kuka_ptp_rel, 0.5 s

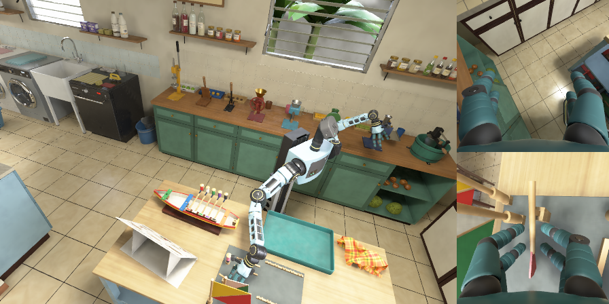R joints -12 72 14 57 -139 66 24, 298 -826 73, -5 -58 -81, -65 64 -42, 24, tips 18 -20 131, 19 20 131, -19 20 131, -19 -20 131. L joints 99 132 -57 104 -75 93 -111, 232 612 396, 62 10 -78, 7 -99 -7, 112, tips 19 66 131, 19 -66 131, -19 -66 131, -19 66 131. Torso joints 702. Base. Camera 652 -1250 1358, -60 51 -62, 59 80 8

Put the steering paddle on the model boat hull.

R: PTP_REL {A1 0.80, A2 0.00, A3 -0.84, A4 -0.53, A5 0.06, A6 -0.28, A7 -0.14}
R: GRIP(16.5)
R: SET_thumb({thumb_x 0.0, thumb_y 4.0, thumb_z 0.0})
R: SET_index({index_x 0.0, index_y -4.0, index_z 0.0})
R: SET_middle({middle_x 0.0, middle_y -4.0, middle_z 0.0})
R: SET_ring({ring_x 0.0, ring_y 4.0, ring_z 0.0})
